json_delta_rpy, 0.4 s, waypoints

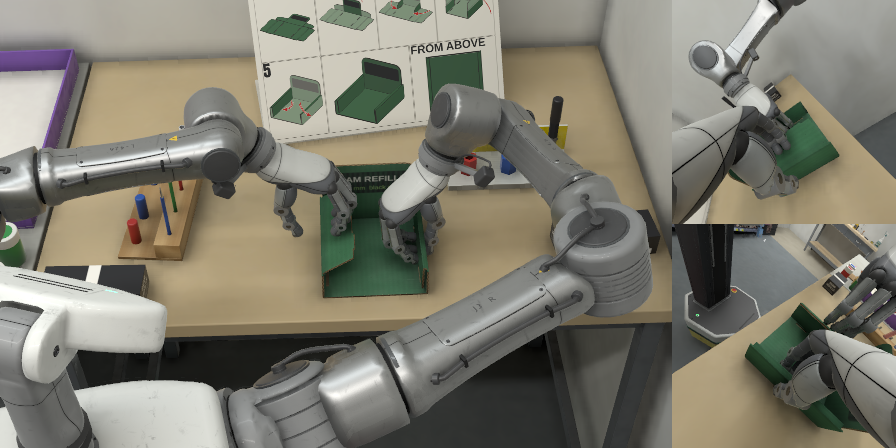R 466 -498 21, -5 -22 -97, 1 98 -22, 5, tips 17 42 134, 25 65 135, 6 62 135, -12 56 127. L 497 -348 78, -1 -10 -99, 18 98 -10, 40, tips 14 -21 134, 24 -76 135, 7 -78 135, -11 -79 132. Base. Camera -530 -152 1107, 70 -15 -70, -24 -97 -3

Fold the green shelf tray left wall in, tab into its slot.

{"right": {"position": {"x": 0.4, "y": -0.4, "z": -2.2}, "rotation": {"roll": -0.3, "pitch": 0.1, "yaw": 0.0}, "grip": 0.00, "thumb": {"thumb_x": 4.3, "thumb_y": 22.5, "thumb_z": -9.6}, "index": {"index_x": -0.7, "index_y": -8.8, "index_z": -2.3}, "middle": {"middle_x": -0.2, "middle_y": -4.5, "middle_z": -2.0}, "ring": {"ring_x": 0.3, "ring_y": -6.3, "ring_z": -3.4}}, "left": {"position": {"x": -0.4, "y": -0.4, "z": -9.1}, "rotation": {"roll": -0.3, "pitch": 0.2, "yaw": 0.1}, "thumb": {"thumb_x": 0.1, "thumb_y": -1.7, "thumb_z": -0.2}, "index": {"index_x": 1.0, "index_y": -2.5, "index_z": 1.2}, "middle": {"middle_x": 0.1, "middle_y": -1.1, "middle_z": 1.0}, "ring": {"ring_x": 0.0, "ring_y": 0.5, "ring_z": 0.0}}, "base": {"forward": 0.1, "left": 0.0, "turn_left": 0.0}}
